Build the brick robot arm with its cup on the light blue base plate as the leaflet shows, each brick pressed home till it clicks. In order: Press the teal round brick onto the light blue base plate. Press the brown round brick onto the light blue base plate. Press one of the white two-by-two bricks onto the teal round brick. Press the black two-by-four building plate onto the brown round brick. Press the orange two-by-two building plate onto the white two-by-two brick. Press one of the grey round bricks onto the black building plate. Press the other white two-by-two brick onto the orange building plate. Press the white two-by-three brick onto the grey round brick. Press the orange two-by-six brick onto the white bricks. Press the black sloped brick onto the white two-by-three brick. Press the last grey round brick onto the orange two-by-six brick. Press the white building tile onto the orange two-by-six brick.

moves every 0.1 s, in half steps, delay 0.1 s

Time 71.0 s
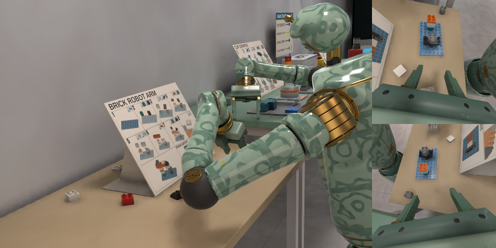C514 R552595633492582443401500514077e628563659 L533604550534579551583500444054e507593455

L426498400500466498500
L418498403498464500500
L409498412498464500500
L398500421500462500500
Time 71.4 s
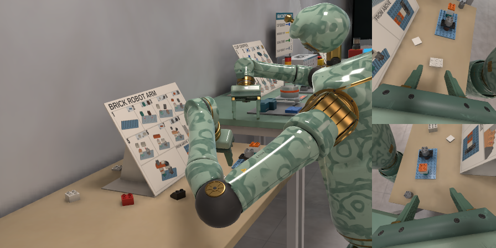C514 R552595633492582443401500514077e628563659 L516603530520579558594500467054e517586430

L388500434500460500500
L383498448500460500500
L375500461502460500500
L370502472502460502500
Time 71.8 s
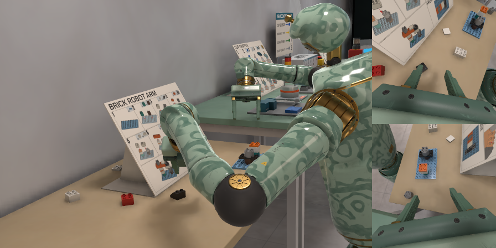C514 R552595633492582443401500514077e628563659 L493604517504579561600499495054e522581421

L369502486502462502500
L367502498500462502500
L368504510500462502500
L370504517502464502500e456520574
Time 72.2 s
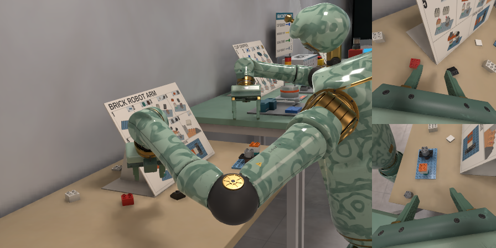C514 R552595633492582444401500514077e628563659 L465605515487579560598499522054e515584430

L371506523502466502500
L373508527502466502500
L374508531500466502500
L378512534500468502500
